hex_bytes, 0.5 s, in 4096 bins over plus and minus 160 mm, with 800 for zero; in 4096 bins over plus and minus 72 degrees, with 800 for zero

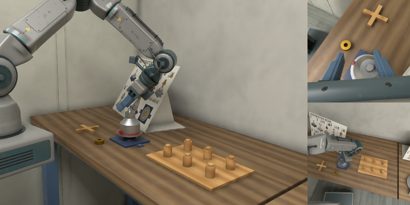R -99 262 1102, -63 75 22, 31 -2 95, 54. Base. Camera 1201, 1 22 98, 100 -3 0

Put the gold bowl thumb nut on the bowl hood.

7E974C9839A862E55D835800800800
